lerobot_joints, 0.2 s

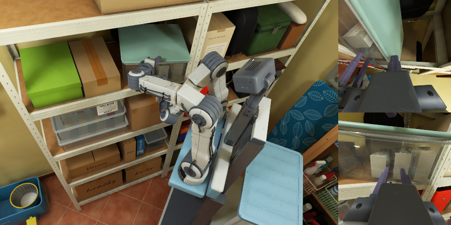R joints -54 15 132 -70 102 149, 584 -146 1460, 51 -86 0, -86 -51 0, 33. L joints -14 1 104 76 74 -11, 597 -129 1591, -2 -96 -29, -1 -29 96, 0. Torso joints 976. Camera 337 714 2330, 12 -61 -79, -93 -34 12
{"right_j1.pos": -54.0, "right_j2.pos": 14.6, "right_j3.pos": 132.3, "right_j4.pos": -70.1, "right_j5.pos": 102.4, "right_j6.pos": 148.9, "right_grip.pos": 41, "left_j1.pos": -14.2, "left_j2.pos": 1.1, "left_j3.pos": 104.1, "left_j4.pos": 76.5, "left_j5.pos": 73.6, "left_j6.pos": -11.5, "left_grip.pos": 0, "t1.pos": 975.9}

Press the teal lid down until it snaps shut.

{"right_j1.pos": -53.8, "right_j2.pos": 14.5, "right_j3.pos": 132.5, "right_j4.pos": -70.3, "right_j5.pos": 102.2, "right_j6.pos": 148.9, "right_grip.pos": 41, "left_j1.pos": -19.8, "left_j2.pos": 6.8, "left_j3.pos": 93.4, "left_j4.pos": 71.6, "left_j5.pos": 69.3, "left_j6.pos": -3.2, "left_grip.pos": 0, "t1.pos": 975.8}
